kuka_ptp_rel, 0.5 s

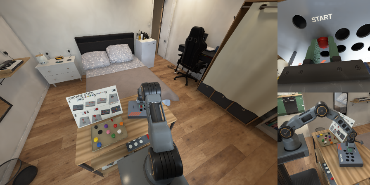R joints 15 58 81 0 42 7, 573 -141 68, -1 0 -100, -38 -92 0, 23. Torso joints 503. Base. Camera 16 133 817, 68 -30 -67, -40 -92 0

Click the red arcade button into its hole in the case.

PTP_REL {A1 0.04, A2 0.90, A3 -0.61, A4 0.00, A5 -0.20, A6 -0.04}
GRIP(0.1)
